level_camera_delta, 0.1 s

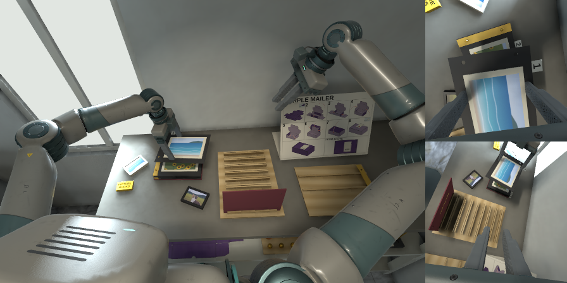R 188 489 604, -44 89 16, -12 -23 96, 26. L -211 738 656, 14 99 4, 18 -6 98, 114. Base. Camera 907, -5 74 67, 100 6 0

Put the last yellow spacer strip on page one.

R570555506487543495500 L487555511494485514487 B500500500
